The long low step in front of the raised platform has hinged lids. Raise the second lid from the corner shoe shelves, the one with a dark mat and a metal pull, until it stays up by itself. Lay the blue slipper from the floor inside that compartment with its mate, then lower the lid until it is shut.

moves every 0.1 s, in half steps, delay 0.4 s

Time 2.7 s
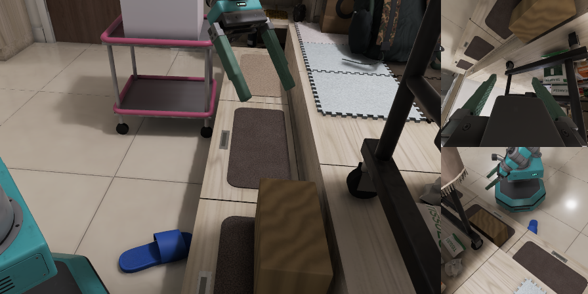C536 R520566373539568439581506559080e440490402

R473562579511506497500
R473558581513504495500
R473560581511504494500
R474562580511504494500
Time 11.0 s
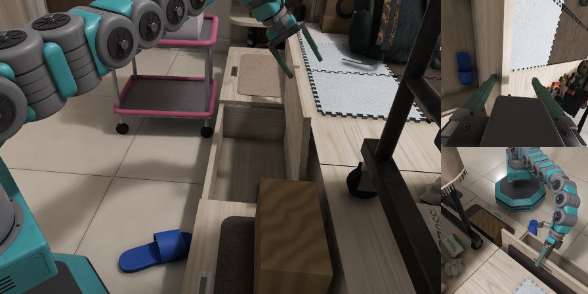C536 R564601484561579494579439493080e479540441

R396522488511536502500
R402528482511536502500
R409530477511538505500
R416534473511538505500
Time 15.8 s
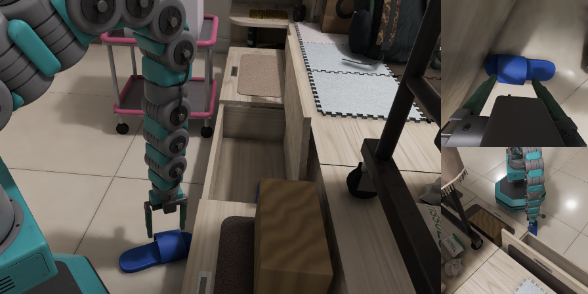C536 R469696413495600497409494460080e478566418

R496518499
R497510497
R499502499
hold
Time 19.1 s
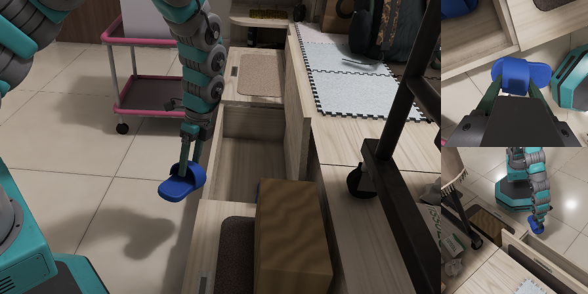C536 R488653436486598485457480412051e479532419

R583506578512470487500
R574532567510478490500
R561556555507486493500
R536566534
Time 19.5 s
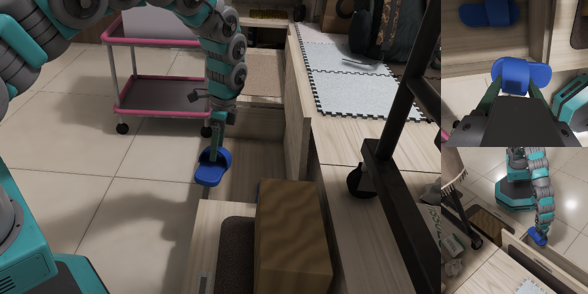C536 R506653452494599490479489403052e482539427

R516558515
R506532505
hold
hold
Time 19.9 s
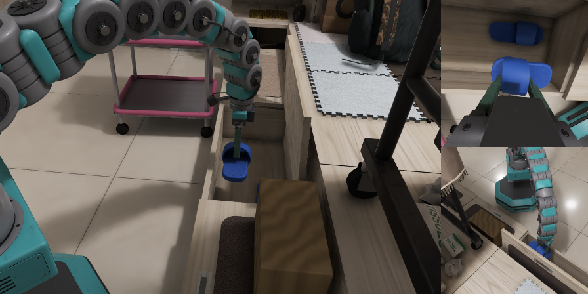C536 R519663464499600494491494401052e486555434

R499498499500498500500
hold
hold
hold
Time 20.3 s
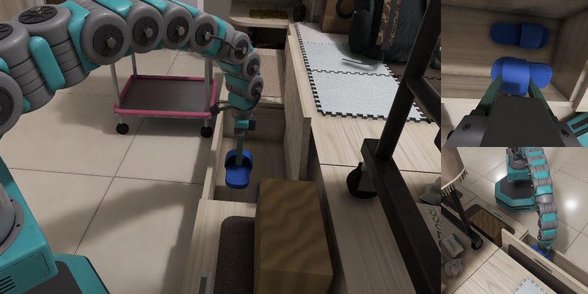C536 R520668465500600495490495401052e486559435

hold
R503498500
hold
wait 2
R500524500
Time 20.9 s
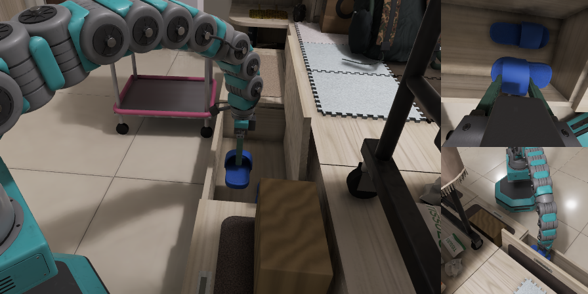C536 R520668465500600495491495401052e486559435

R500554500
R499572499
R500576497
R500582497
R501576501
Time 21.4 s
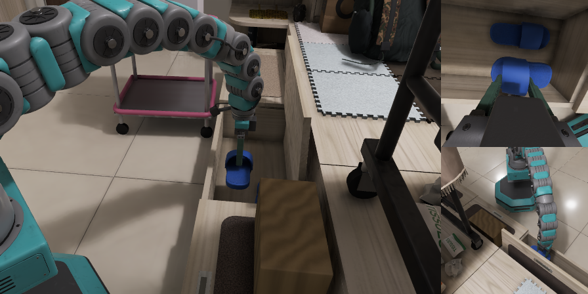C536 R520672465500600494491494401052e487565436

R501562501
R500546500
R500534500
R500528500500500500528
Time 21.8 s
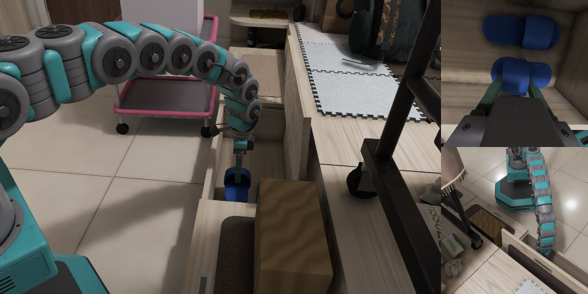C536 R520690465499600494491494401052e487581437

R500514500
hold
hold
hold
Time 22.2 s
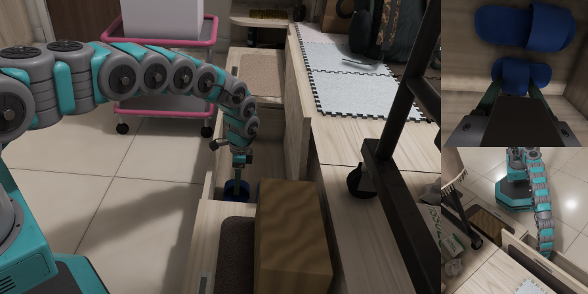C536 R520700465500600494491494401052e487590437

hold
hold
hold
hold
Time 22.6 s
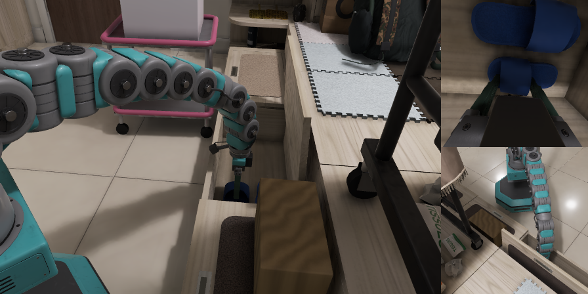C536 R520702465500600494491494401071e487590437

hold
R501470501
R502442504
R502422504
R500418500
R500406500
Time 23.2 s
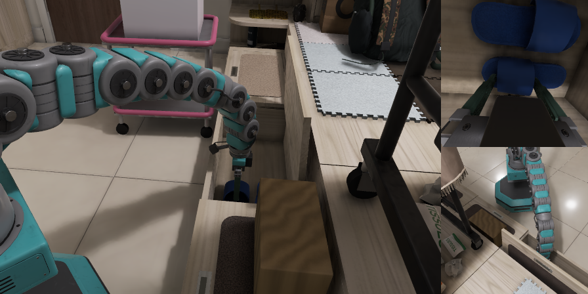C536 R520701465500600494491494401080e487588437

R500396500500500500475
R501398501497490497500
R503412497493480493500
R506422500491472489500
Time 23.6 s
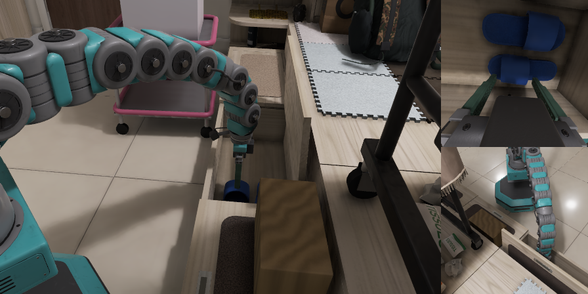C536 R520684465500600495491495401080e487571437

R507430501490468488500
R509434503490466488500
R510436501488466489500
R510436504488466489500
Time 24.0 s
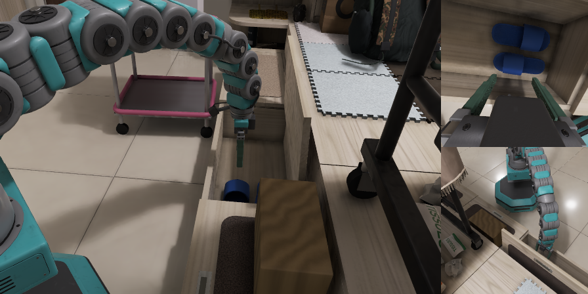C536 R521664465505600492501492400070e483553436

R513434507490466488500
R516434509488466486500
R517436511487466488500
R520438514487466488500
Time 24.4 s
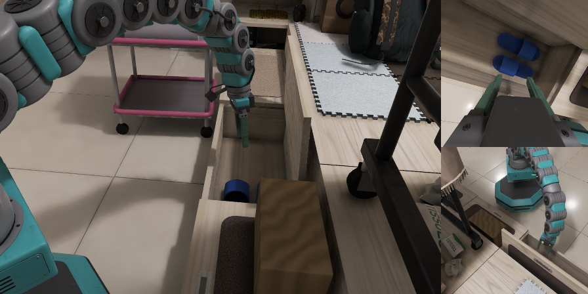C536 R522649466517598487526483405055e478543438

R522438515487466488500
R522440518487466488500
R523440519488468489500
R525440520487468491500
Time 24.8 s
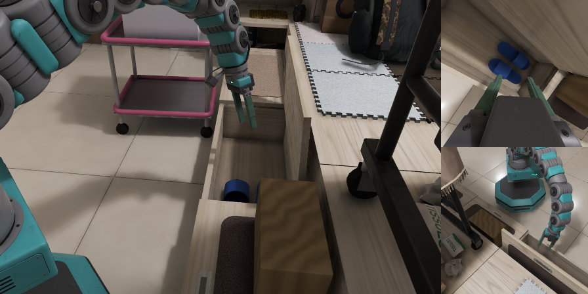C536 R526635468529594485547472417055e472535439

R526442522486466489500
R526442525486466489500
R526442525487466491500
R529442522487466491500
